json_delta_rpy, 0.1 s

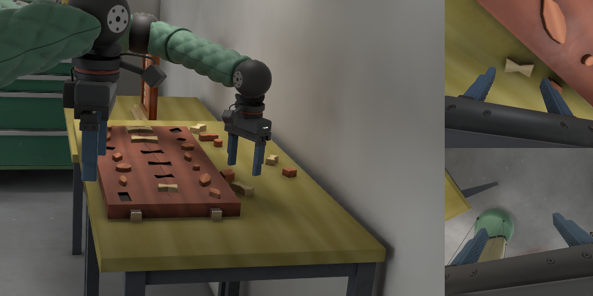R 493 -465 233, 0 0 -100, 0 -100 0, 110. L 776 161 37, -1 0 -100, -62 78 1, 76. Base. Camera 605 -1499 568, 7 96 -28, 100 -5 8

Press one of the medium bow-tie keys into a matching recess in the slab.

{}
